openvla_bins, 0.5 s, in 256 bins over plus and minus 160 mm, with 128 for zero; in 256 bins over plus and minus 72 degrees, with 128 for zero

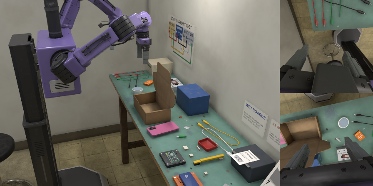R 16 -189 1534, 1 89 45, -30 -42 86, 94. L -185 -313 1863, -12 92 36, 7 37 -93, 94. Base. Camera 779, -1 -89 -45

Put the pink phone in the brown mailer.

128 128 128 128 128 128 255 172 151 109 122 188 152 255 128 128 128
